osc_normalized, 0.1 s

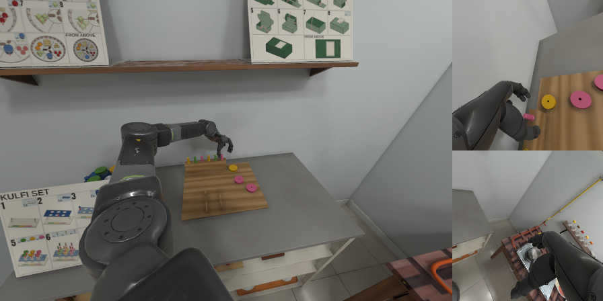R 351 -233 587, 0 0 -100, 100 0 0, 96, tips 15 -12 123, 21 106 124, 4 106 125, -13 107 122, -28 104 102. L 484 611 147, 0 0 -100, -100 -9 0, 63, tips 15 -8 124, 24 -86 125, 7 -86 126, -10 -40 66, -21 -39 60. Base. Head 50 35. Camera 47 70 663, 52 63 -58, 77 -64 0

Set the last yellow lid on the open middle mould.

[0.000, 0.000, 0.000, 0.000, 0.000, 0.000, -1.00, 0.000, 0.000, 0.000, 0.000, 0.000, 0.000, 0.000, 0.000, 0.000, 0.000, 0.000, 0.000, 0.000, 0.000, 0.000, 0.071, -0.031, -0.046, 0.001, 0.005, -0.085, -0.32, 0.000, 0.000, 0.000, 0.000, 0.000, 0.000, 0.000, 0.000, 0.000, 0.000, 0.000, 0.000, 0.000, 0.000, 0.000, 0.000, 0.000, 0.000, 0.000, 0.000]
